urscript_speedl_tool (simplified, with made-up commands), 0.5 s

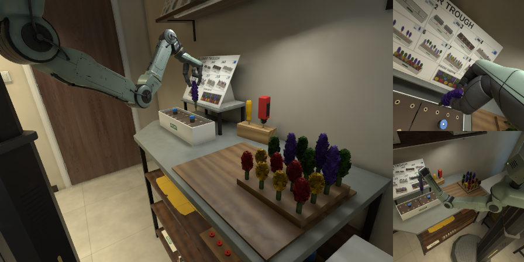R -25 159 1164, 0 100 0, 95 0 32, 15, tips 20 32 148, 20 79 150, 8 54 76, -13 51 68. Base. Camera 446, -3 35 93, 100 8 0

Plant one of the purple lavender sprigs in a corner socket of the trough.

speedl(in_tool([0.266, -0.079, -0.015, 0.01, 0.00, -0.06]), a=5)
rq_move(254)
set_thumb([0.000, 0.000, 0.000])
set_index([0.000, 0.000, 0.000])
set_middle([0.000, 0.000, 0.000])
set_ring([0.000, 0.000, 0.000])
set_base([0.000, 0.000, 0.000])
